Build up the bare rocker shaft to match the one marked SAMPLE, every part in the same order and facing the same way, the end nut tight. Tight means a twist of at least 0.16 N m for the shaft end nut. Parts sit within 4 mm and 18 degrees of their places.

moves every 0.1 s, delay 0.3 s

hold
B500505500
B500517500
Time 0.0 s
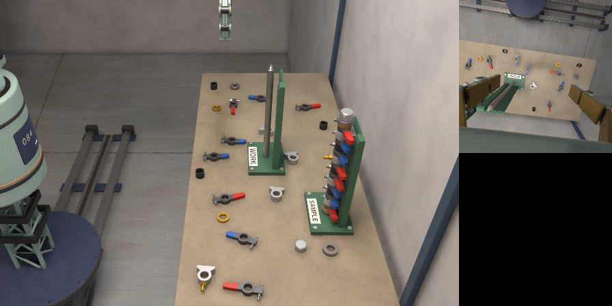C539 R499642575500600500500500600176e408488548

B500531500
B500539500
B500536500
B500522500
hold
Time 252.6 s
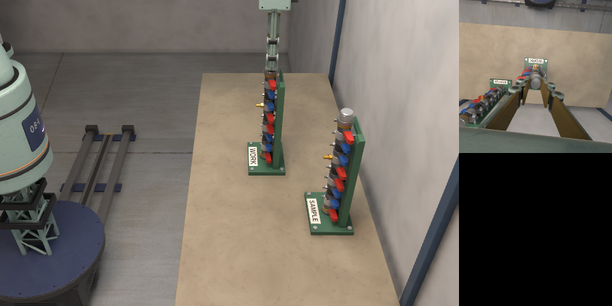C539 R532650538501600500515500599030e431503538

R497499501501541501500
R497499501501541501500
R497499501501542500500
R497499502501542500500
R498499502501541500500
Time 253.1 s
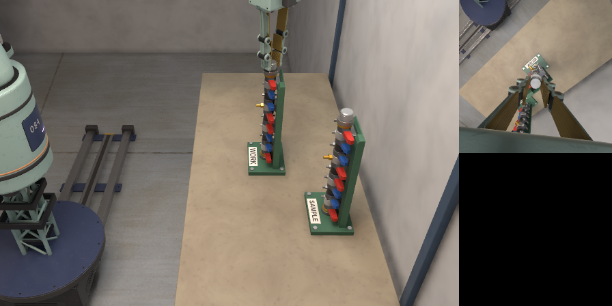C539 R532650537501600499580500560030e431503538

R498499502501541500500
R498499502501542500500
R499499502501542500500
R499499502501541500500
R499499502501541500500
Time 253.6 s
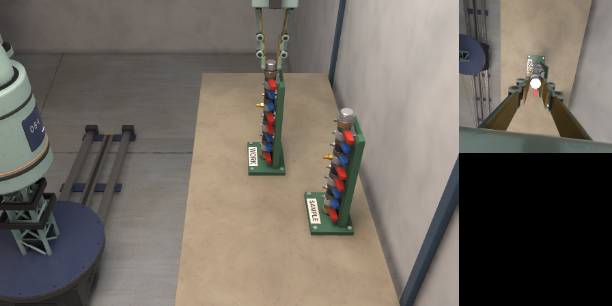C539 R532650537500600499599500488030e431503538

R499499502501541500500
R499499502501542499500
R500499502501542499500
R500499501501536500510
R500498501500521500508
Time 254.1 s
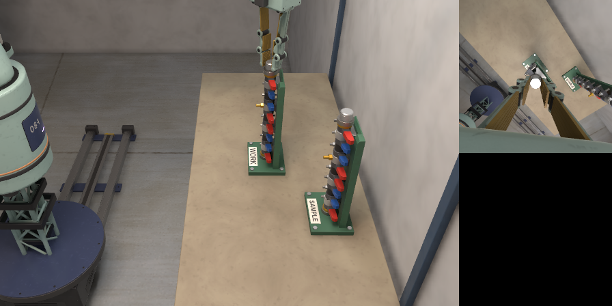C539 R532650537500600499563500422030e431504538

hold
hold
R500502500500494500500
R500501500500480500500
R500500500500466500500
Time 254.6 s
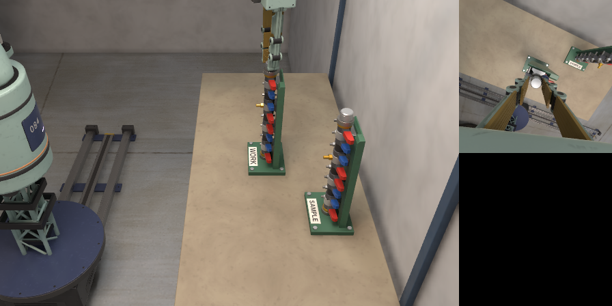C539 R531649538500600500526499403038e431503538

R500500500500459500500
R500500500500458501500
R500500500500459501500
R500500500500459500500
R500500500500459500500
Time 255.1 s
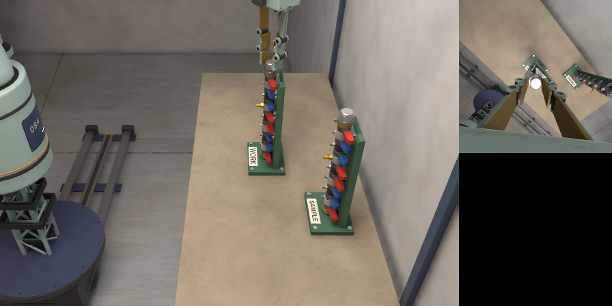C539 R532650538500600500569499427038e431503538

R500500500500459500500
R500501500500459500500
R500500500500459500500
R500499500500459500500
R500500500500459500500
